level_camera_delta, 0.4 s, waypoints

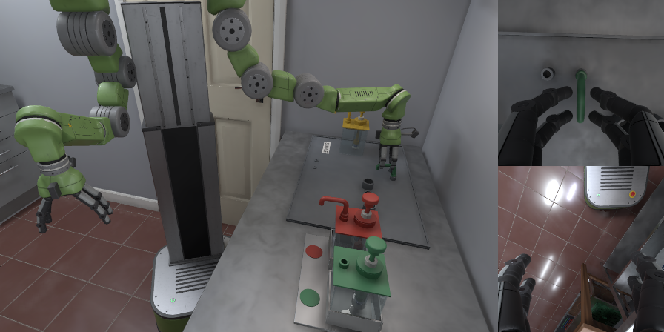R -443 498 572, 0 100 0, 98 0 21, 126, tips 18 -74 147, 18 74 147, -18 74 147, -18 -74 147. L 519 579 968, 10 99 -4, -30 0 -95, 22, tips 18 19 146, 18 -19 146, -18 -19 147, -18 19 147. Base. Camera 1454, -1 52 86, 100 1 0

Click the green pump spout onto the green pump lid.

R499500500 L499503500500500500499i500500500m500501499r500500500 B500500500
